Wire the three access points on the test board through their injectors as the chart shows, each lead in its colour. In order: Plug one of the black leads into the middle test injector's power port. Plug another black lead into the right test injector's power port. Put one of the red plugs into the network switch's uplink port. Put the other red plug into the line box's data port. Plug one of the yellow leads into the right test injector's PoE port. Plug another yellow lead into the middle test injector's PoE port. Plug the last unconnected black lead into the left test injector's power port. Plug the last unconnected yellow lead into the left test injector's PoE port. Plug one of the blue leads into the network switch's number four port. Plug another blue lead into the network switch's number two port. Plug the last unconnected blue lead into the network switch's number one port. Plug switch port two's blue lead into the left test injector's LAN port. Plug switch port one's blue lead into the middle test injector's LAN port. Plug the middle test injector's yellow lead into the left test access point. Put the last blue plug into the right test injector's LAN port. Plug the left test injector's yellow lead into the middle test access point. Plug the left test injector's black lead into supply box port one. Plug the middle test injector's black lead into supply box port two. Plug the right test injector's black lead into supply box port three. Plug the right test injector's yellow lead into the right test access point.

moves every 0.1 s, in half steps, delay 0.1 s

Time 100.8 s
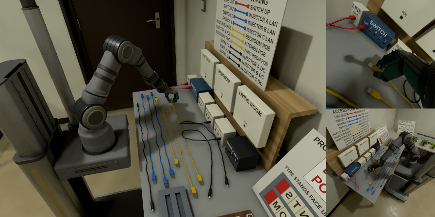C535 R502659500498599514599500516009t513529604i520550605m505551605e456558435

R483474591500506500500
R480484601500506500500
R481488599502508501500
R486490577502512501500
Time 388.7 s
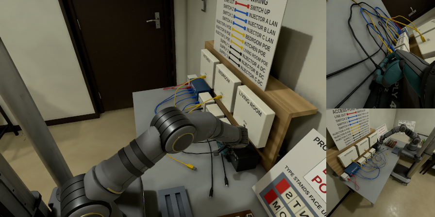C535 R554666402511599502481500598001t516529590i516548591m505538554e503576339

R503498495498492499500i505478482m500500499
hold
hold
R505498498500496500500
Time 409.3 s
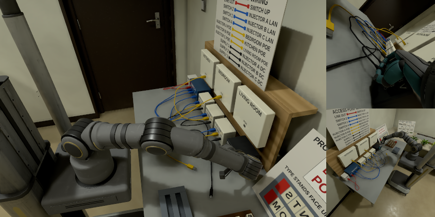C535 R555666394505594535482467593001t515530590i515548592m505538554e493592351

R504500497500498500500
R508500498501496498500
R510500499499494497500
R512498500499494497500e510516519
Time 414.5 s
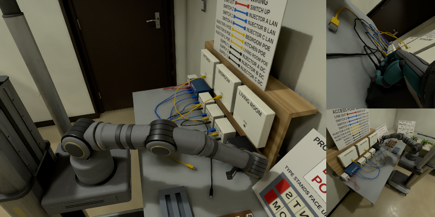C535 R557665394505594535471468590006t515527590i515553592m505537562e495597356

R475452495499514502500
R464442494497528505500
R455438491494540506500
R449438489493552508500
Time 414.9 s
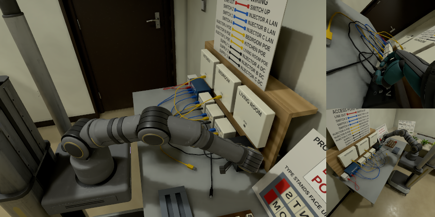C535 R553657393507594533482469593006t515527590i515553592m505537562e491584353

R447448484492558509500
R451460477492562509500
R459476470492560509500
R470488464492560509500
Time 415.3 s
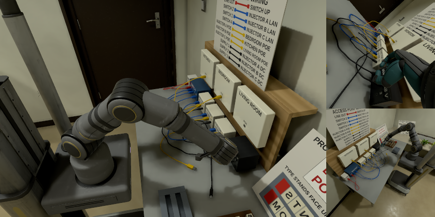C535 R544648390514596525518473595006t515527590i515553592m505537562e477562352

R476496461494562510500
R477498459494562510500
R477498459492562509500
R477498459492562509500
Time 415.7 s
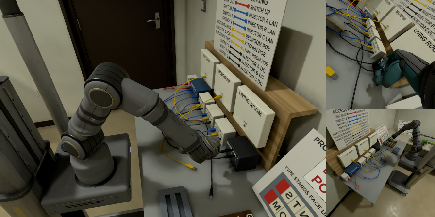C535 R539647382515598515554479581006t515527590i515553592m505537562e466552353

R479498460492562509500
R479500460492562509500
R479498460491562508500
R479498460491562508500
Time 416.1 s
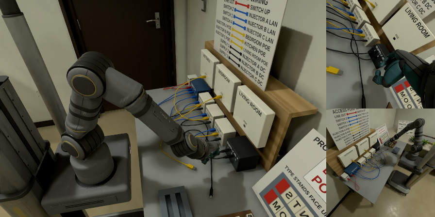C535 R535647375514599505583486554006t515527590i515553592m505537562e457547357

R481498460491560508500
R483500461492558509500
R483500465492554509500
R483500472495544509500
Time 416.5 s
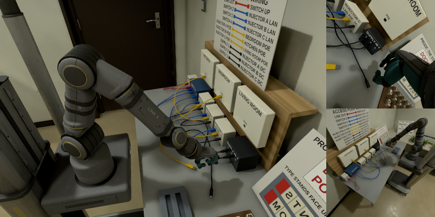C535 R531647367508600495598493521006t515527590i515553592m505537562e451543362

R488498480496534507500
R491498479497530505500
R493498480496530503500
R492498477495532504500
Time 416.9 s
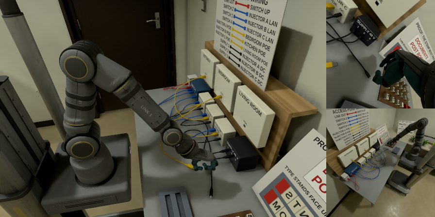C535 R528647363502600492600498498006t515527590i515553592m505537562e449543370

R493498475494534503500
R493498475494534503500
R496496482495528502500
R498496487496518503500
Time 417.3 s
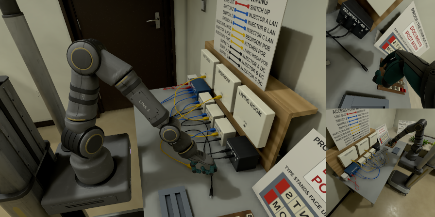C535 R526647359498599489598500478006t515527590i515553592m505537562e448544381

hold
hold
R501502498500502500500
hold
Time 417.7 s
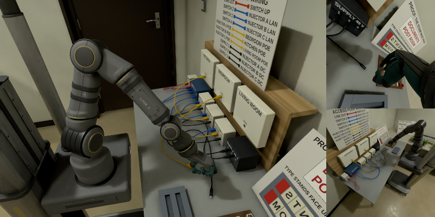C535 R526646358497599488596500472006t515527590i515553592m505537562e448545386

hold
R500496500
R500484500e498484499
R500468500e501466498
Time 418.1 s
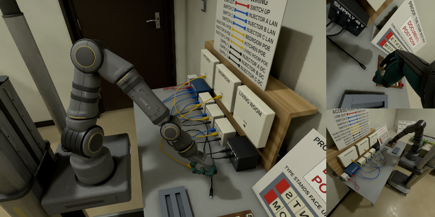C535 R526646358497599488596500472006t515527590i515553592m505537562e448545387

R501454498e503452499
R501452498e502450501
R501462498e500460500
R500478500e500478500
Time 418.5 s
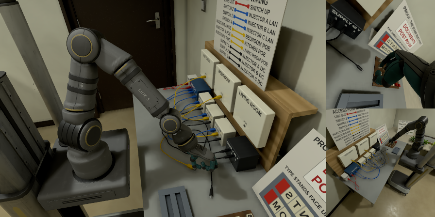C535 R526638358497599488596500472006t515527590i515553592m505537562e448538386

Re500492500
hold
hold
B501500500
B508499500
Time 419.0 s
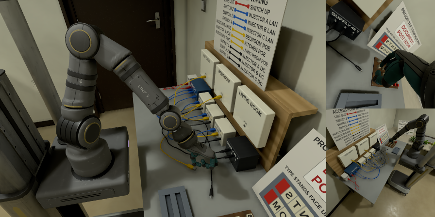C535 R526637358497599488596500472006t515527590i515553592m505537562e448535387

B520498500
B527497499
B523498499
hold
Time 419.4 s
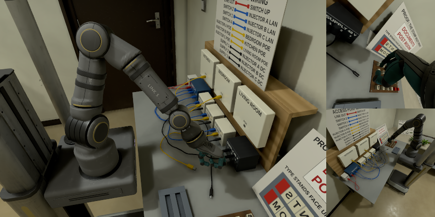C535 R534637359496599488596500472006t515527590i515553592m505537562e455535387

hold
hold
hold
hold
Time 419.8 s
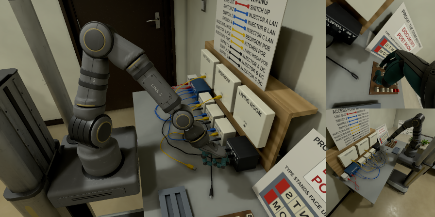C535 R535637359497599488596500472006t515527590i515553592m505537562e458535387

R501506498t499498500i499501500
R500514500
R500530500i500501500
R502544501500498500500
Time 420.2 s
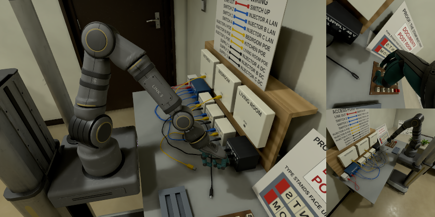C535 R535638359497599488596500472007t515525590i515554592m505537562e458536387

R503556499
R503560499500498500500
R500562500500498500500
R500564500
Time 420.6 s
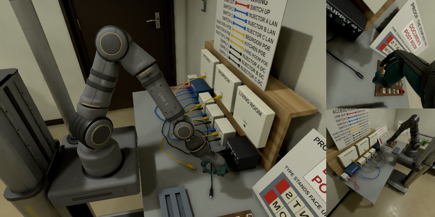C535 R535648359497599488596500473008t514525590i515554592m505537562e466539388

R500564500500496500500
R502564501
R502562501
R501562503502498501500
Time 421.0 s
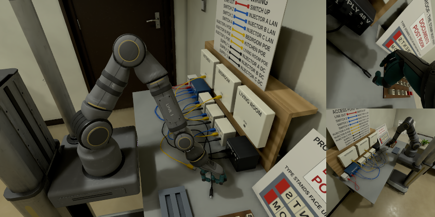C535 R535660359497599488597500474008t514525590i515554592m505537562e476545390

R499556502
R500546500
R498536499
R501528498
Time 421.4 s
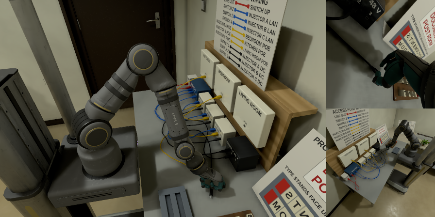C535 R535670359496599488597501475008t514525590i515554592m505537562e483552391

R501520498
R501512498
hold
hold
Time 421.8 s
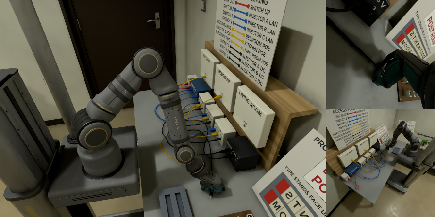C535 R535673359496599488597501475008t514525590i515554592m505537562e486556392

hold
Rt500502500i500497500
Rt500505500i500495500
hold
Ri500495500
Rt500497500i500499499
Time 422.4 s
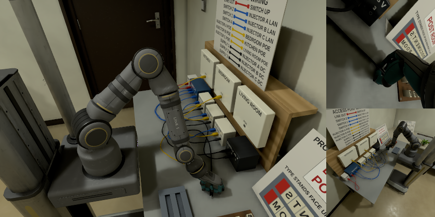C535 R535674359496599488597501475003t514528590i515551592m505537562e486556392

Rt501499499i501498498
Rt501502498i501496497m500500497
Rt501505498i501495498
hold
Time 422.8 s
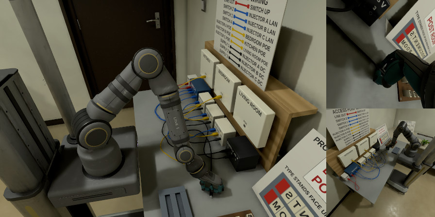C535 R535674359496599488597501475003t515527590i516549591m505537561e486556392

Rt500506498i500495499m500500497
hold
Ri501495498m500500497
Rt501506498i501494498m500500497
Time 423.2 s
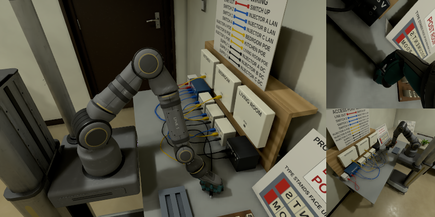C535 R535674359496599488597501475001t515528590i515548591m506537558e486556392

hold
hold
R500496500500498500500i501494497m500501498
R500490500500496500500
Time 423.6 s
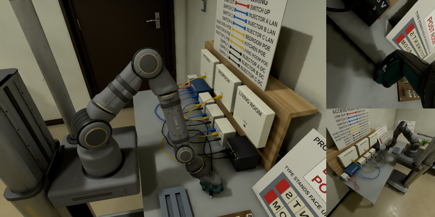C535 R535673359496599488597501475001t515528590i515548592m506537555e486556392

R501476498500490500500
R501462498500486500500
R502450501500480500500
R501446503500476500500
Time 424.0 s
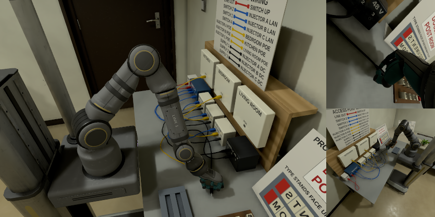C535 R535669359497599488598500481002t515528590i515548592m506538553e484552390

R502450508500468500500
R507456513500462500500
R508462518500454500500
R510466519500450500500
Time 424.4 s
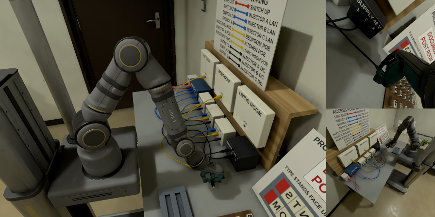C535 R536660361500599487600500502002t515528590i515548592m506538553e479544382

R511468522500448500500
R511470525502448501500
R510472526502448501500e488490461
R510478526502448501500
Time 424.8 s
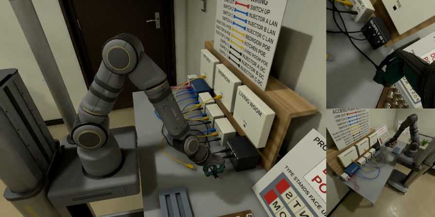C535 R538654365504599488594500534002t515528590i515548592m506538553e475540372

R513486530502448501500
R514492533502446501500
R514498533502446501500
R514502533500446500500
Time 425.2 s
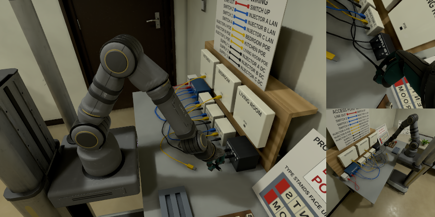C535 R540652371508599490578500563002t515528590i515548592m506538553e475540368

R514508533503448499500
R513512530504448500500
R512516527507448499500
R511518525507448499500
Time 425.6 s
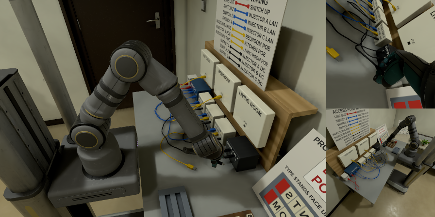C535 R543653377510599495553499585002t515528590i515548592m506538553e480544367

R511522525509448500500
R512522523510450499500
R515524518514452499500
R517526514520454497500
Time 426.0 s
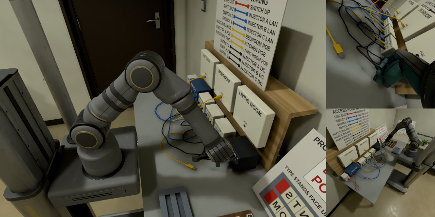C535 R545657382511599504523494597002t515528590i515548592m506538553e488551367

R520532509524456498500
R525534505529460498500
R526534503531464499500
R523530499529470498500
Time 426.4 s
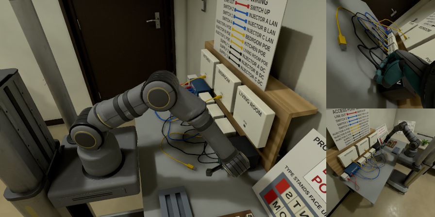C535 R549663384509597522496479598002t515528590i515548592m506538553e497563363

R516522500522478498500
R510512499513488498500
R504506500505494498500
hold
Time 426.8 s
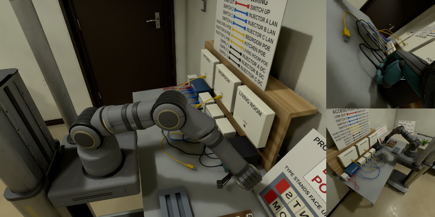C535 R552666384506594534483467593002t515528590i515548592m506538553e502576359

R500500500
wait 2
R503498499
R506498501501502503500
R510498503
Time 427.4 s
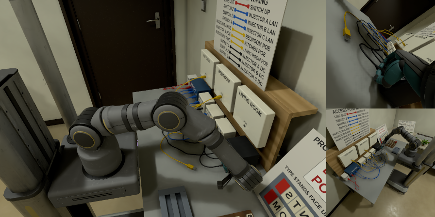C535 R552666384506594535483467593002t515528590i515548592m506538553e502577358

R511498504500502504500
R512498502499502502500
R509500500
R509500500
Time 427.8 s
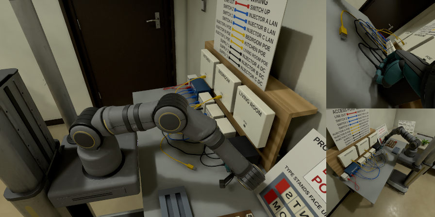C535 R554666385505594535485466593002t515528590i515548592m506538553e503578359

R509500500
R508498502
R508498502
R506498501
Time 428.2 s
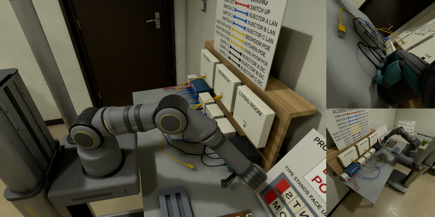C535 R555666385505594535485466593002t515528590i515548592m506538553e503580359

R507500499
R507500499
R509500500
R508500502
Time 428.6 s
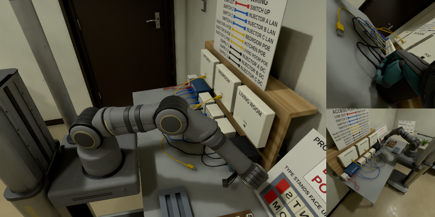C535 R556666385505594535485466593002t515528590i515548592m506538553e503581359

R500500500
hold
hold
hold
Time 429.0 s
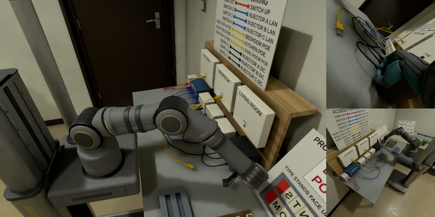C535 R557666386505594535485466593002t515528590i515548592m506538553e503581359

hold
hold
Rt500509496i502491494
R501500498500498500500t501516491i504484489m500500501
R501500498500494500500t502523485i505479482
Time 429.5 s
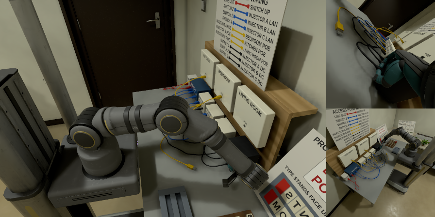C535 R556666386505594535485466593001t515529590i515547592m506538553e503581359

R501500498499492497500t503523484
R501498498499492497500t503524484i505478481m500500499
hold
hold
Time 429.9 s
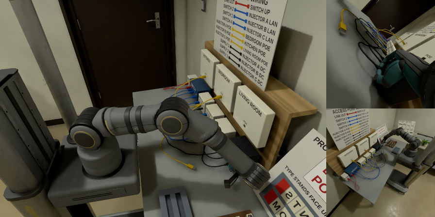C535 R556666385505594534480467592000t515530590i516547592m506538553e503582359

R504500500501496498500
R507500499499494497500
R511500501499492497500
R511498501499494497500
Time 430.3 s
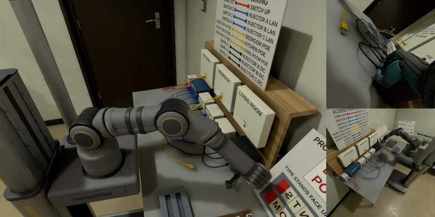C535 R557667385505594534478467592000t515530590i516548592m506538553e504583359

hold
R509496500501498498500
hold
hold
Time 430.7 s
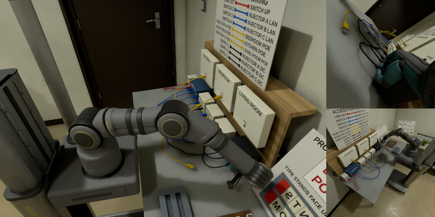C535 R557667385504594535475468591000t516530590i516548592m506538553e504584359

hold
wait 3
R510498503
R511496504499498497500
R514496503499496497500
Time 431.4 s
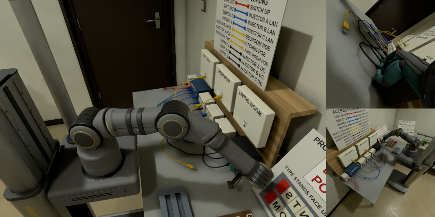C535 R558667385504594535475467591000t516530590i516548592m506538553e504585359

R517496503499496497500
R517496503501496498500
R519496504501496498500
R520496502501496498500
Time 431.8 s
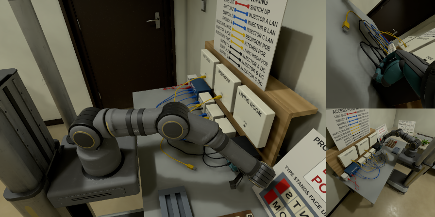C535 R559666385505594535472468590000t517530590i516548592m506538553e504586360

R515498502499496497500
R518498501499496497500
R521498500
hold
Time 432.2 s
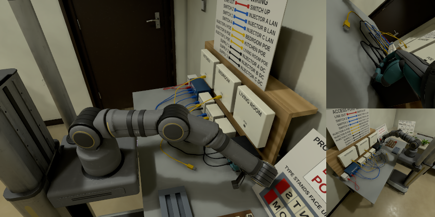C535 R559666386504594535469468589000t518531590i516548592m506538553e505588360

hold
hold
R509498500
R504498500
R500500500
